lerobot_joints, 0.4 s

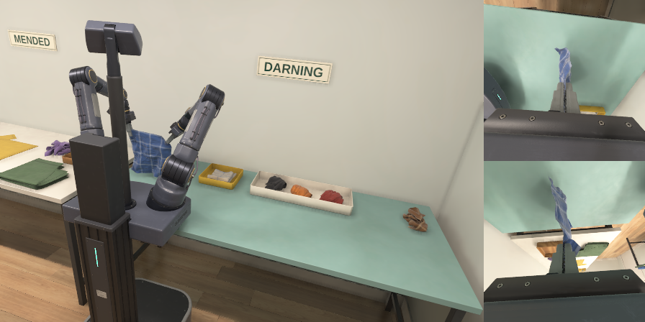R joints -10 34 15 98 15 43 101, 455 59 264, 0 64 -76, -100 0 0, 2. L joints 2 19 -13 92 -1 69 76, 454 296 267, 1 -26 -97, 100 0 0, 2. Torso joints 559. Base. Camera -972 -731 861, 89 23 -40, 28 -96 8
{"right_j1.pos": -10.3, "right_j2.pos": 34.1, "right_j3.pos": 14.8, "right_j4.pos": 97.6, "right_j5.pos": 15.4, "right_j6.pos": 42.7, "right_j7.pos": 101.3, "right_grip.pos": 1, "left_j1.pos": 2.0, "left_j2.pos": 18.6, "left_j3.pos": -13.0, "left_j4.pos": 91.6, "left_j5.pos": -0.6, "left_j6.pos": 68.6, "left_j7.pos": 76.1, "left_grip.pos": 2, "t1.pos": 558.6, "forward.pos": 0.0, "left.pos": 0.0, "turn_left.pos": 0.0}

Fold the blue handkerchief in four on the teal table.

{"right_j1.pos": -9.1, "right_j2.pos": 39.5, "right_j3.pos": 14.2, "right_j4.pos": 91.9, "right_j5.pos": 14.4, "right_j6.pos": 43.6, "right_j7.pos": 99.5, "right_grip.pos": 3, "left_j1.pos": 3.0, "left_j2.pos": 24.9, "left_j3.pos": -12.6, "left_j4.pos": 86.4, "left_j5.pos": 0.7, "left_j6.pos": 67.5, "left_j7.pos": 75.4, "left_grip.pos": 4, "t1.pos": 558.4, "forward.pos": -0.1, "left.pos": 0.1, "turn_left.pos": 0.0}
